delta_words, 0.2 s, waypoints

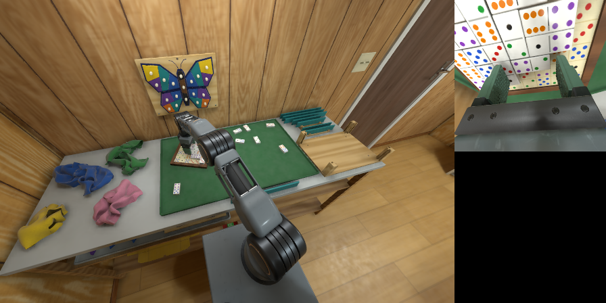R -214 630 601, -1 100 0, -12 0 -99, 71. Base. Camera 689, 0 75 67, 100 0 0

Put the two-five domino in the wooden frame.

R right 20 up 16 away 14 tipaway 1 cw 4 tipleft 2 B500500500
